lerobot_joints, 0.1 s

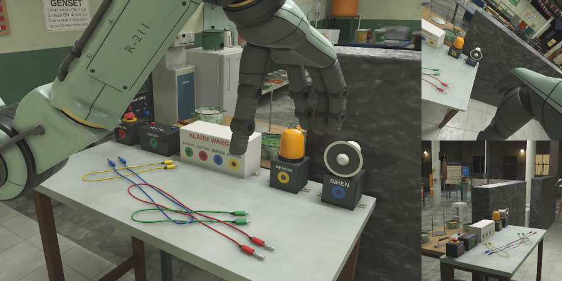R joints 52 50 90 31 -113 -32, 561 -439 370, 0 0 -100, 100 0 0, 115, tips 19 -13 148, 27 125 149, 5 126 150, -16 126 145. Torso joints 672. Base. Camera 211 -736 524, 59 73 -35, 78 -63 0
{"j1.pos": 51.7, "j2.pos": 50.5, "j3.pos": 90.4, "j4.pos": 30.8, "j5.pos": -112.5, "j6.pos": -32.4, "grip.pos": 100, "thumb_x.pos": 19.3, "thumb_y.pos": -12.8, "thumb_z.pos": 147.5, "index_x.pos": 27.3, "index_y.pos": 125.1, "index_z.pos": 149.1, "middle_x.pos": 5.1, "middle_y.pos": 125.7, "middle_z.pos": 149.9, "ring_x.pos": -16.3, "ring_y.pos": 126.1, "ring_z.pos": 145.5, "t1.pos": 672.1, "forward.pos": 0.0, "left.pos": 0.0, "turn_left.pos": 0.0}

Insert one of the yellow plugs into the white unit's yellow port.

{"j1.pos": 51.3, "j2.pos": 50.6, "j3.pos": 89.9, "j4.pos": 30.3, "j5.pos": -112.2, "j6.pos": -32.5, "grip.pos": 100, "thumb_x.pos": 19.3, "thumb_y.pos": -12.8, "thumb_z.pos": 147.6, "index_x.pos": 27.3, "index_y.pos": 125.1, "index_z.pos": 149.1, "middle_x.pos": 5.1, "middle_y.pos": 125.7, "middle_z.pos": 149.9, "ring_x.pos": -16.3, "ring_y.pos": 126.1, "ring_z.pos": 145.5, "t1.pos": 672.1, "forward.pos": 26.8, "left.pos": 0.4, "turn_left.pos": 1.8}
